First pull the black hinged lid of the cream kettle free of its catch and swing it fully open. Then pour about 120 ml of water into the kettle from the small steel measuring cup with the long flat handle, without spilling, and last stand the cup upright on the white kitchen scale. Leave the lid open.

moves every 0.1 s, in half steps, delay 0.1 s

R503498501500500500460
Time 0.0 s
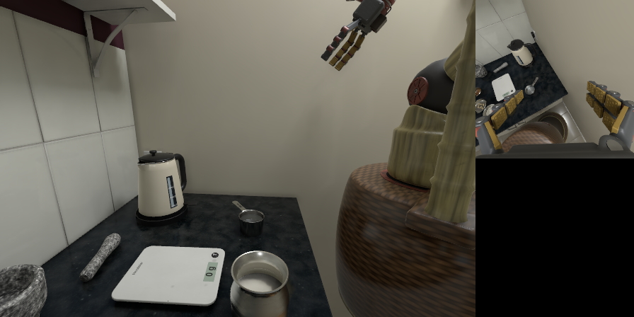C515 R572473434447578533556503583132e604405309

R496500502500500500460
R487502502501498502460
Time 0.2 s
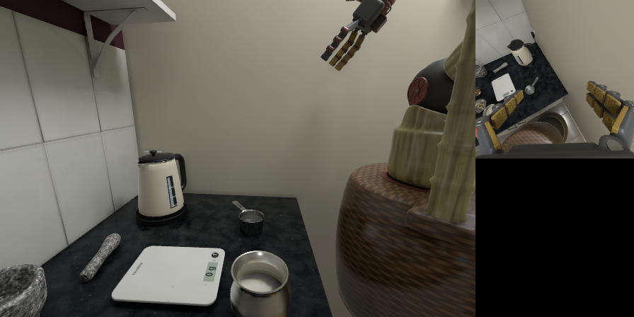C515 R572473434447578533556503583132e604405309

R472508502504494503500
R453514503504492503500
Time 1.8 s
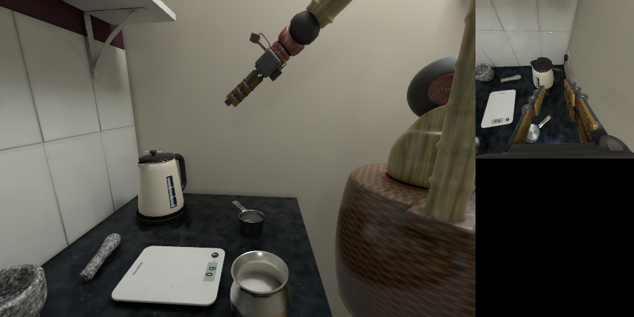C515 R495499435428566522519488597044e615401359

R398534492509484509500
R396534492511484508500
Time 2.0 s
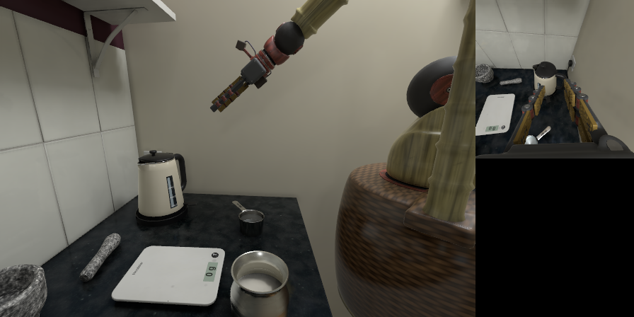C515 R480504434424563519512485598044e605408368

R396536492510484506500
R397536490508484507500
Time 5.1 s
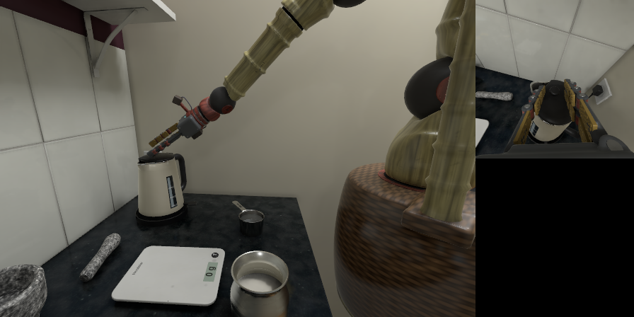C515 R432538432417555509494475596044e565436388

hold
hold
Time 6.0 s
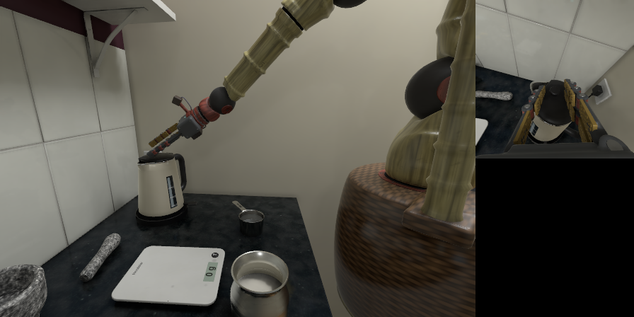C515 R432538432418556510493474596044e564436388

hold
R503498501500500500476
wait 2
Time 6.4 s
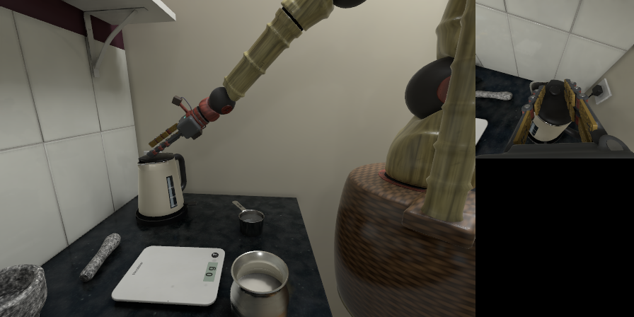C515 R432538432418556509493474596044e564436388

R504494498
hold
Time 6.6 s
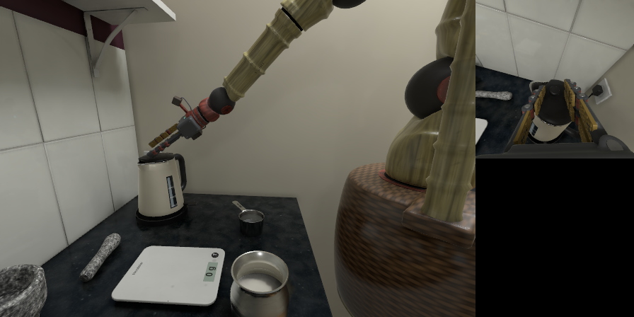C515 R432538433418556509493474596039e564436388

hold
hold
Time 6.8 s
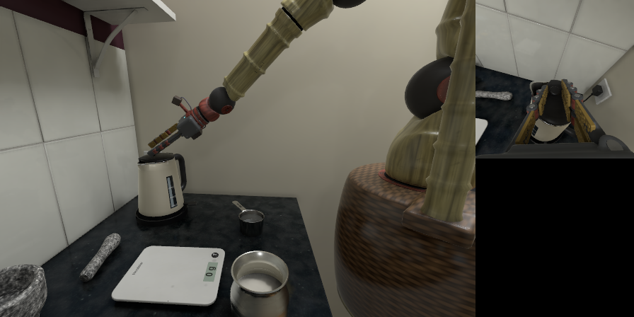C515 R432538432418556510493474596027e564436388

hold
R503496501498500501500
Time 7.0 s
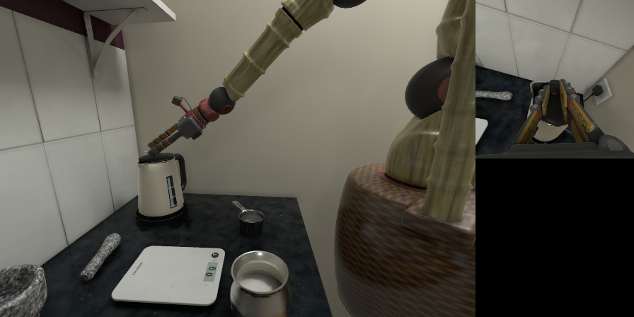C515 R432538432418556509493474596022e564436388

R505494502495500503497
R506490504490500507500
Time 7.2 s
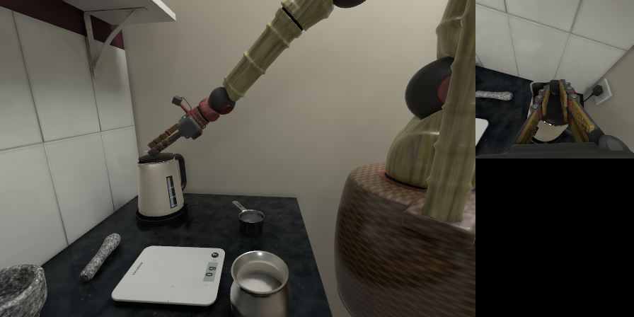C515 R432538432417555509493475597023e564436388

R508484507486500511500
R509482509478500515500
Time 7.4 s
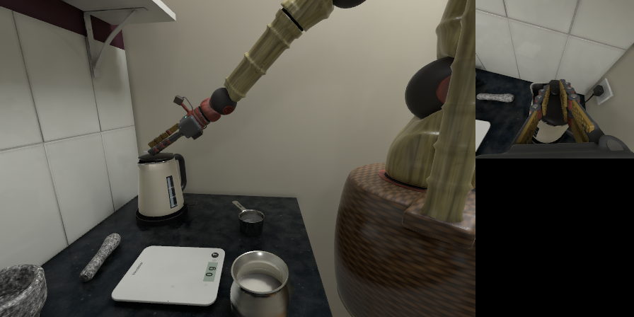C515 R432537433415552506494480598023e565436389

R511482513474500519500
R511480514471500523500
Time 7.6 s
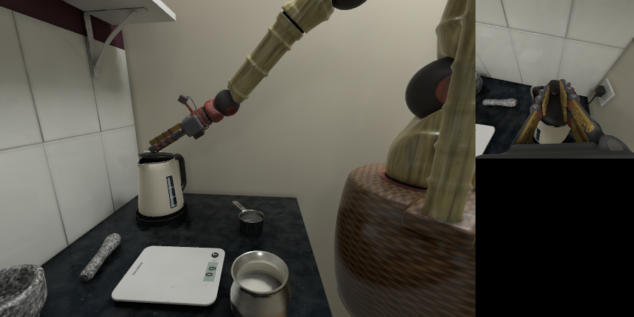C515 R433535434412547501495489599022e565437391

R512480516470500526500
R512482516470500526500
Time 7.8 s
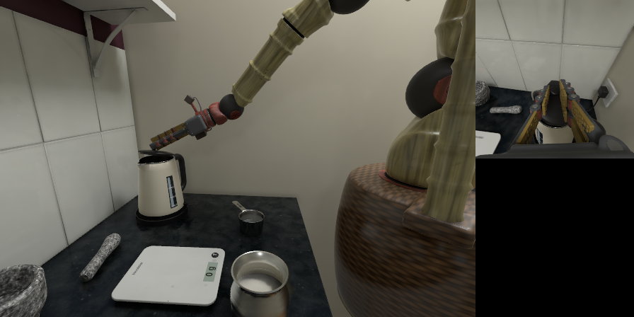C515 R434533435408538496495499600022e565439394

R513484518470500526500
R513486518470502526500
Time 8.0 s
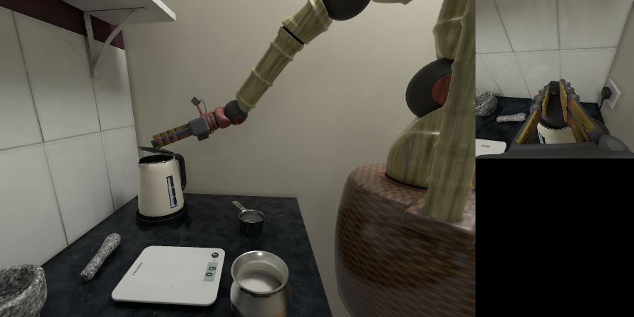C515 R434532436405531493495507600022e565440395

R514486520470502526500
R516488519469502524500
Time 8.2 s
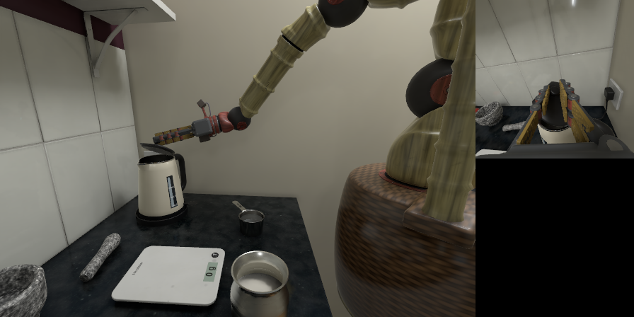C515 R436530438402519490494520598022e564444399

R516490519469504524500
R516492519469504524500
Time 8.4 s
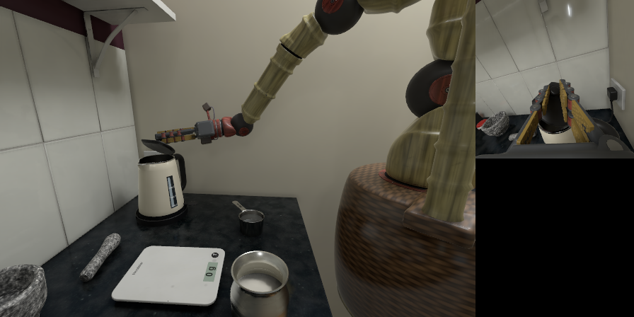C515 R437529440401509490493530595022e563448402

R516494519469504524500
R516494519469504524500
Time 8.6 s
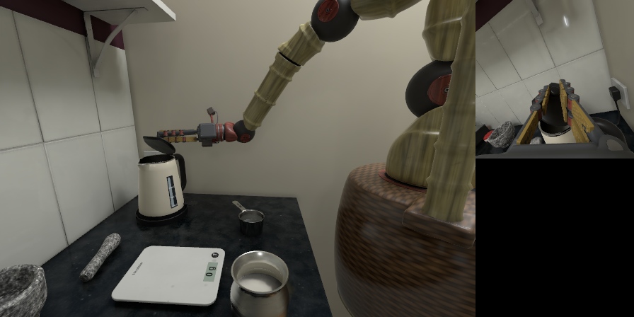C515 R438528442400498490491540591022e561452404

R516496519469504524500
R518496518468506522500
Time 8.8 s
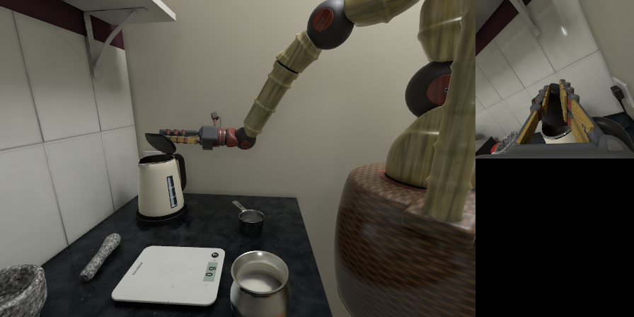C515 R438528444401491492489547588022e560454405

R518498518468506522500
R517500516470506521500
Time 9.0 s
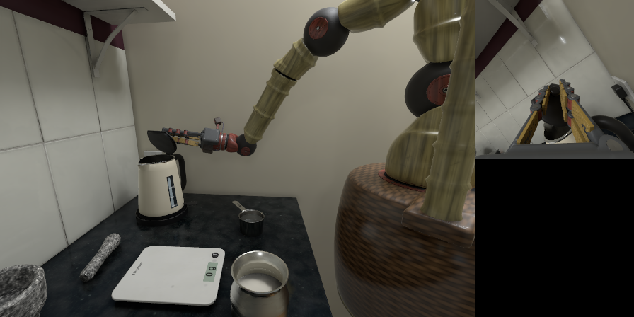C515 R440527446402482496486556582022e559457407

R517500516470506521500
R517502516469506519500
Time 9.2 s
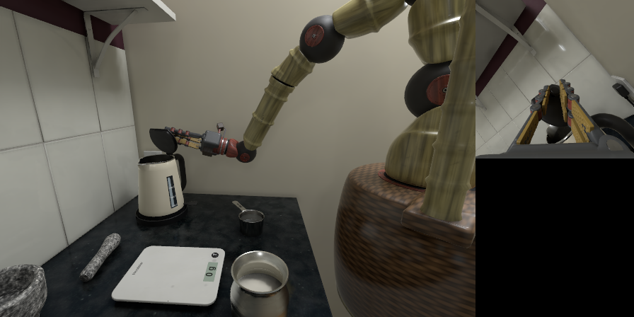C515 R441527448404473500483563576022e557461408

R519502515469506519500
R517502512473504518500
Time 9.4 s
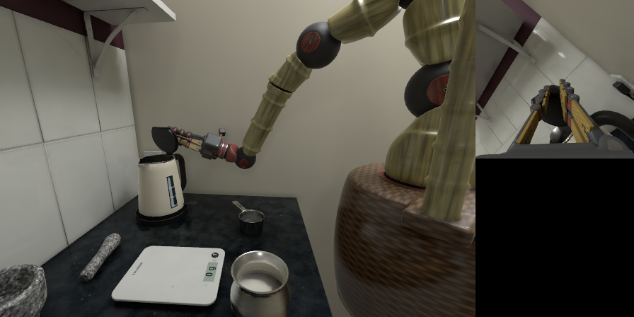C515 R442528451407465507478571567022e554466408

R513502509478504515500
R512500506483502511500
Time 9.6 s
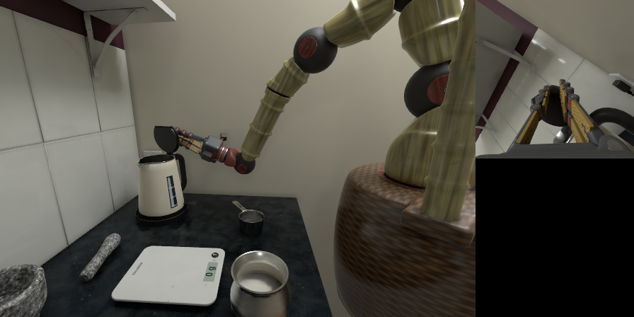C515 R443528452409460512475575562022e553469408

R511500504488502508500
R508500503493502503500
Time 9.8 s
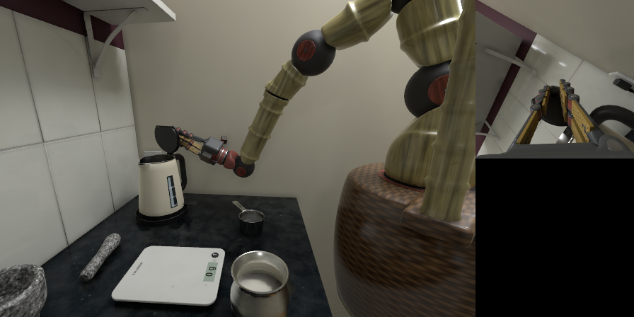C515 R443528452410459514474576559022e552469408

Re471494518
hold
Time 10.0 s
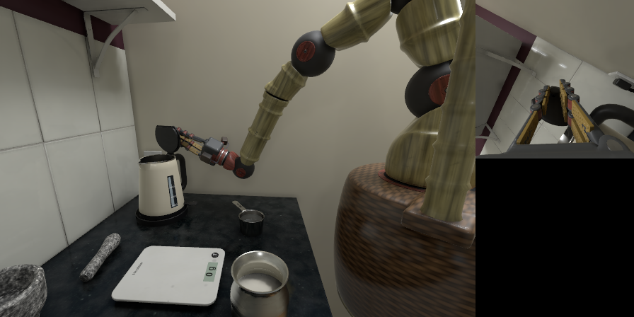C515 R443528453411458515473577558022e551470408

hold
R506498499499496498540
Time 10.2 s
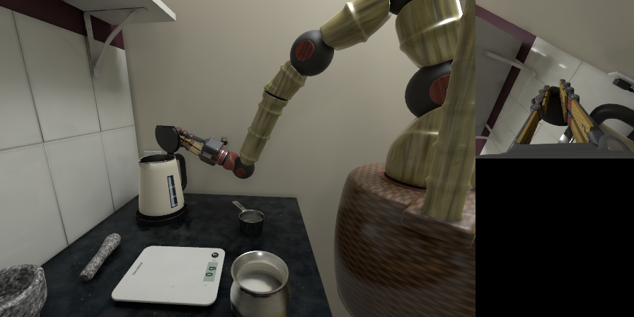C515 R443528453411458515474577558022e551469408

R509498500499494498540
R509500500501496497540
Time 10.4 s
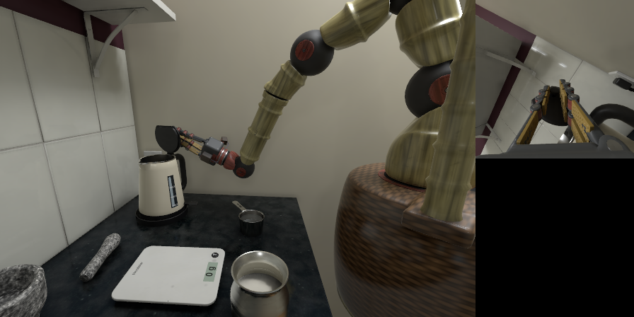C515 R443528453410458513473577557022e551469409

R509500500501496497540
R511502499501498497540
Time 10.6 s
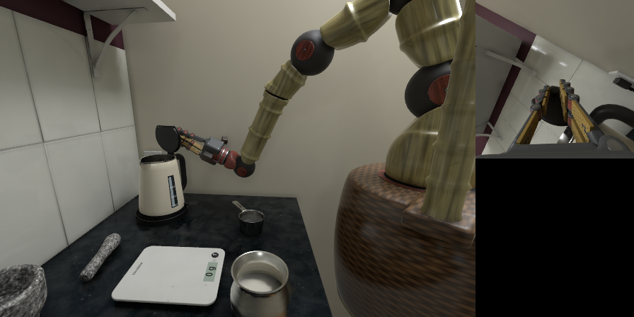C515 R444529453409459512473577557026e552469409

R512500501499500498540
R519500498500500500540
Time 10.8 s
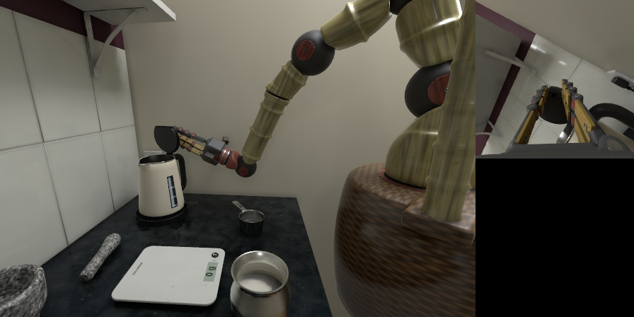C515 R445530453409460512473578557040e552469409

R529502495500500500540
R539508494498500496540
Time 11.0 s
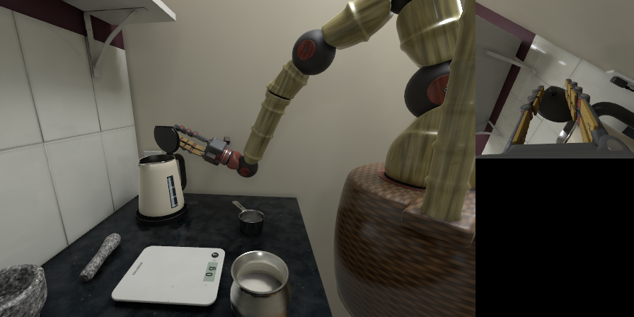C515 R447530453409460512473578557053e553469409

R546506493497500490540
R547502491496502482539
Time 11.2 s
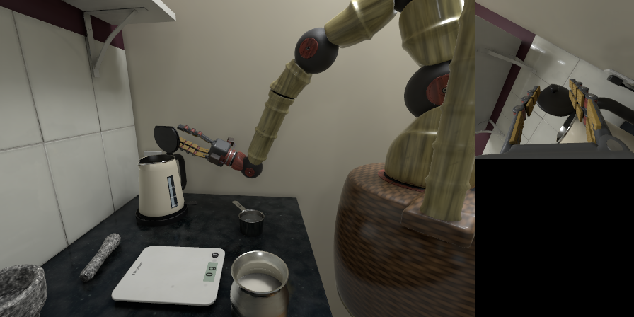C515 R452532452408464513476579556076e556466409

R542496486493504477500
R538492482492506470500
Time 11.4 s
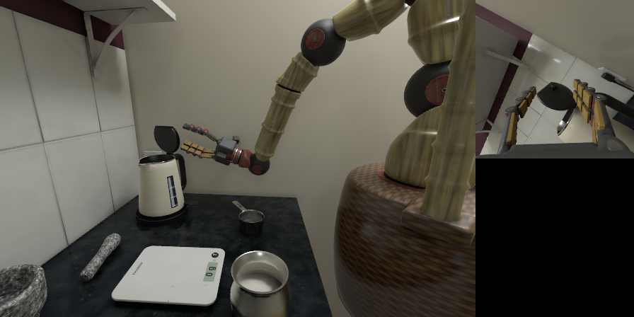C515 R456532450405472515484582555093e560459407

R531488481492506466500
R527486478492504464500
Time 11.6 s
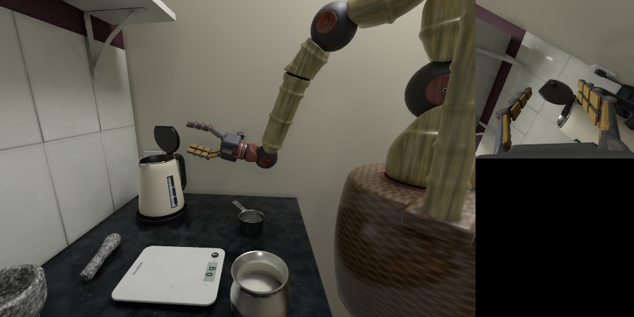C515 R459531449403481517493584553106e563455405

R527486478491504462500
R529488477492504461500
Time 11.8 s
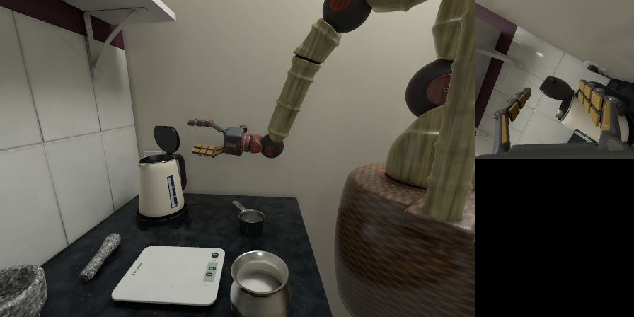C515 R463530446402499520509587549106e570440398

R531488476492504461500
R532490474492504461500
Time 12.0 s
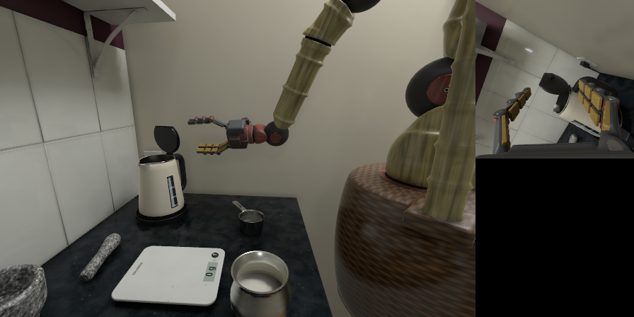C515 R466529443403513521522586547106e576432393

R532492474494502461500
R533494473494502461500
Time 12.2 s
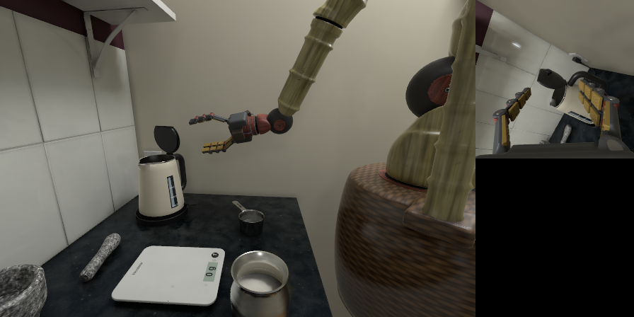C515 R469529440406527522535583545106e581424388

R535496472494502461500
R535498467496502460500
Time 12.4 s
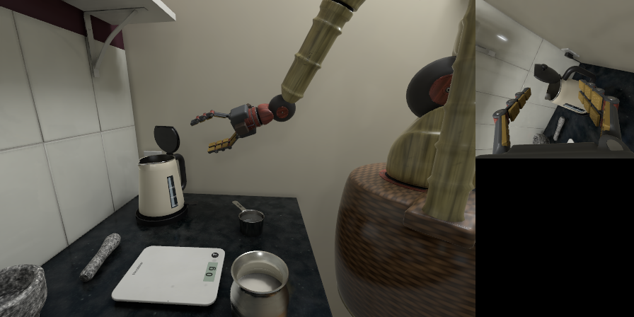C515 R473529437412541523547578542106e585418383

R535500467498502459500
R538502464499500461500
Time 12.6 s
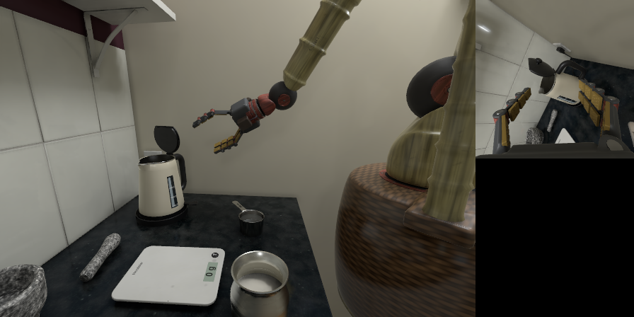C515 R476529435417551523555572541106e587415381

R540506463499500461500
R543510459501502460500
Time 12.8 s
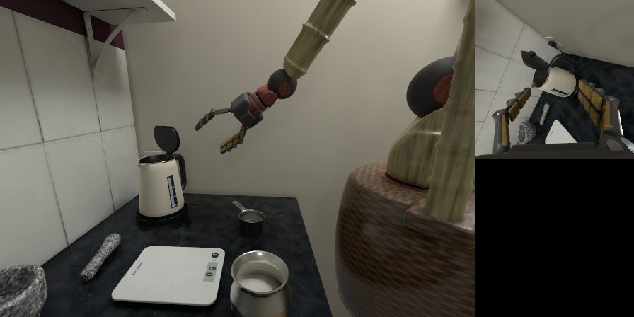C515 R482530430427565523568561541106e591408376

R544516459503502461500
R548524452506500462500
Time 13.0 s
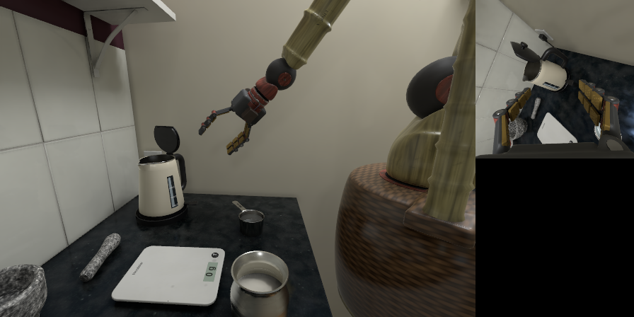C515 R487532426438574525576550541106e593405374

R552532446508500461500
R555540440511502463500
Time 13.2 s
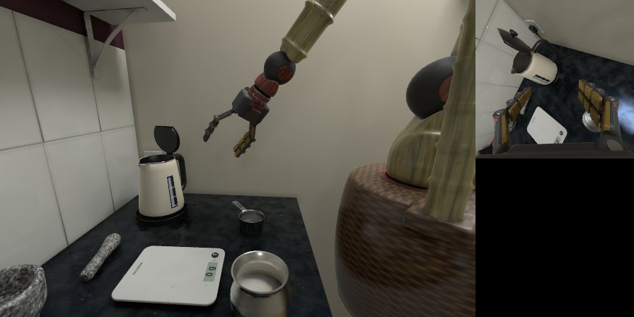C515 R492535420449581528583538542106e594404372

R558548436517504465500
R562560435519506471500
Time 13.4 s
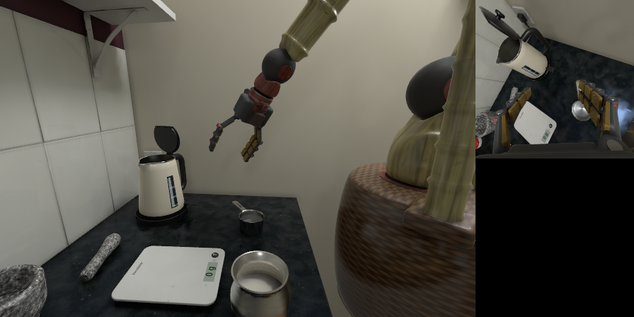C515 R497539416457585532586528542106e596406371

R561568437522506476500
R556576442524508482500
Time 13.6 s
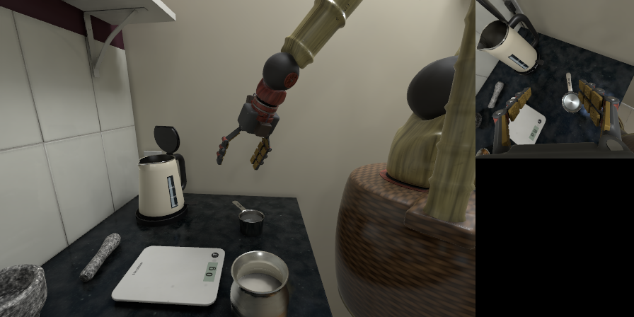C515 R505547407469585542590513542106e599415368

R552578446525510488500
R542578458522510494500
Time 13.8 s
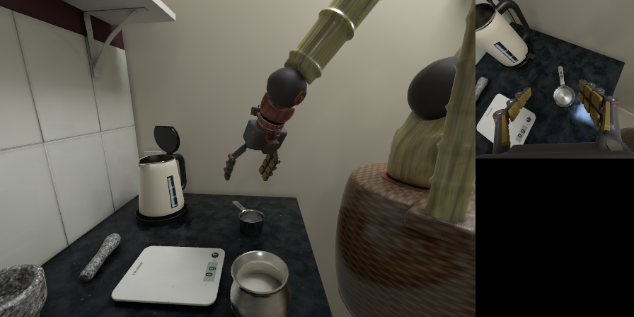C515 R510556402475582552592504539106e597422367

R533576471517506498500
R521566483511504499500
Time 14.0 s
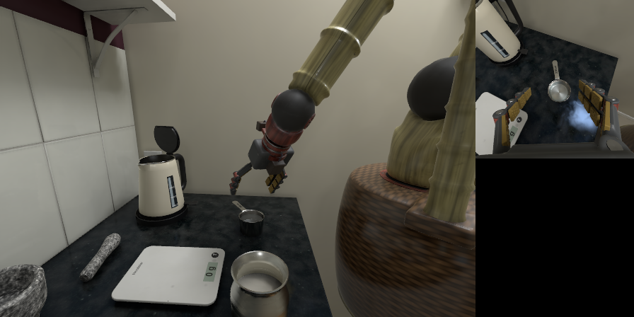C515 R513564399477578558593500537106e593428365

R513552494
R504534500
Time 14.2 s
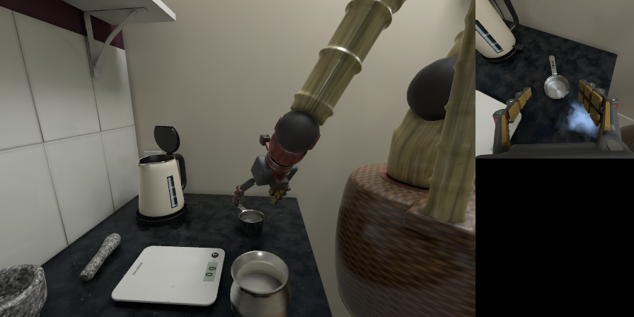C515 R514569398477577560593499536106e590430365

R504520503
R503508501
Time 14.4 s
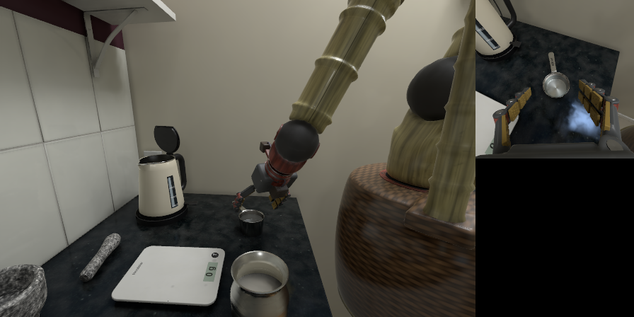C515 R513573398477577560593500536106e585432364

R504500500
Re446474493
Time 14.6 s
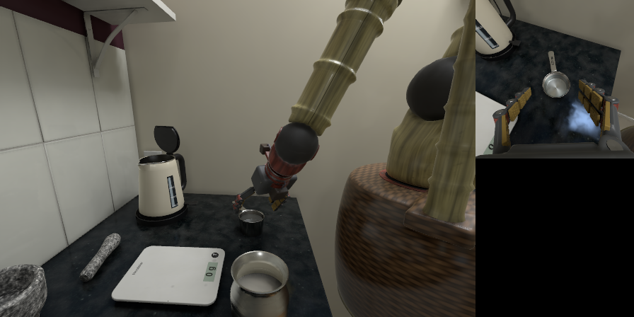C515 R514573398477577560593500536106e585432364

Re446474493
Re445474491
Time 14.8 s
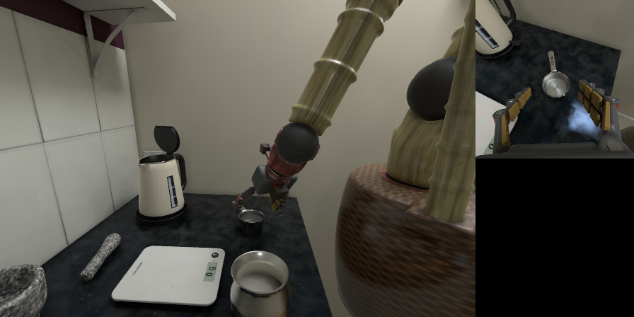C515 R514573398477577559593500536106e585432364

Re445474491
R502496499
R501496497
hold
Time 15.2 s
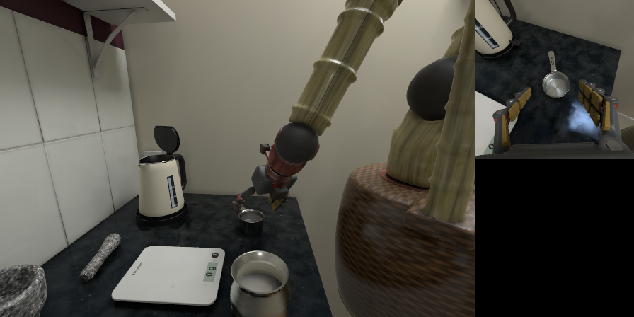C515 R514573398477577559593500536106e585432364

R502498499
R503498501
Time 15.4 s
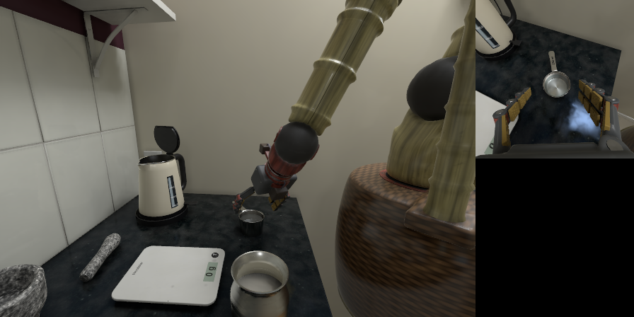C515 R513573398477577559593500536106e585432364

hold
R504500503e486500498
R503508505
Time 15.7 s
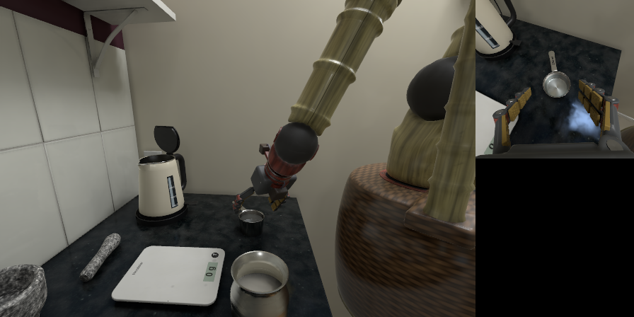C515 R513573398477577559593500536106e585432364

R502520513501502502500
R501536520
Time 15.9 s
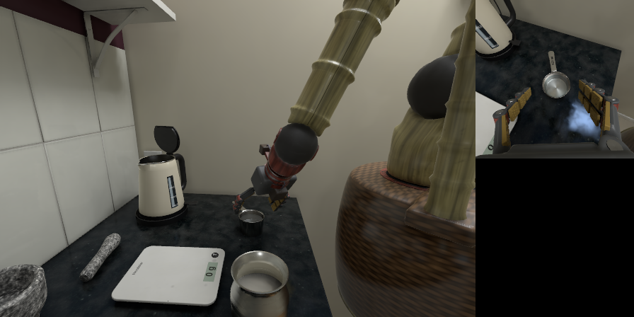C515 R513574399477577559593500536106e583432364

R499544525
R498548528
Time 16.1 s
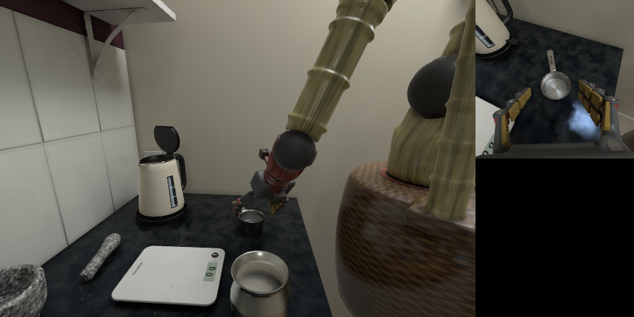C515 R513579401478577560594500535106e576435364

R498542523
R500532518
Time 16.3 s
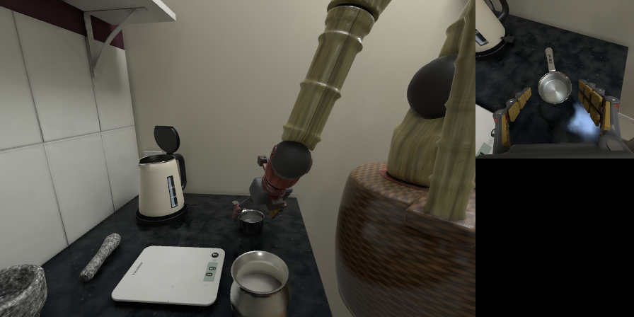C515 R512585404478577560594500535106e571438365

R500520513
R502512508
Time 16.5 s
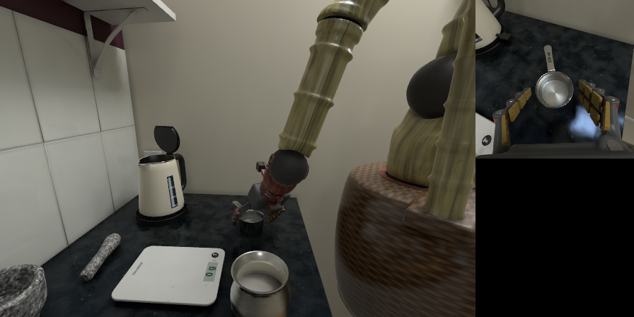C515 R512588406478577560594500535106e568439366

hold
R503498501
